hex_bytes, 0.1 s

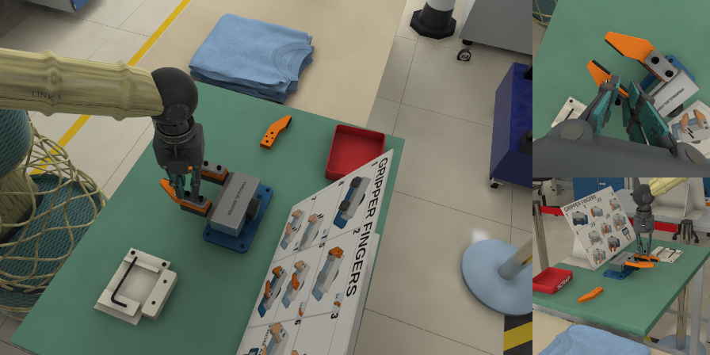R -140 687 482, -1 100 -1, 100 1 3, 16. Camera 787, 2 81 59, 100 -2 0

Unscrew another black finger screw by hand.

7F48267FC7FF7F9AE7DA5
